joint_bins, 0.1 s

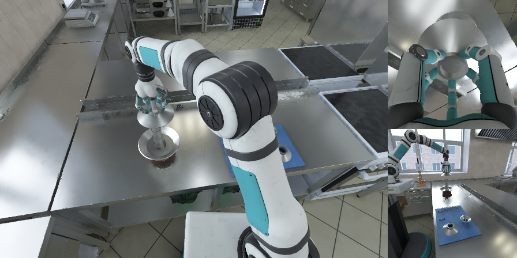R joints -37 31 76 0 73 -53, 552 373 1220, 1 0 -100, -1 100 0, 52, tips 0 -34 146, 33 -11 146, 20 28 147, -20 27 146, -33 -11 146. Torso joints 803. Base. Camera 18 192 1744, 63 2 -78, 3 -100 0

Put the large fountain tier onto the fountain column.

127 131 129 128 124 129 60 128 128 128 128 128 128 128 128 128 128 128 128 128 128 128 128 128 128 128
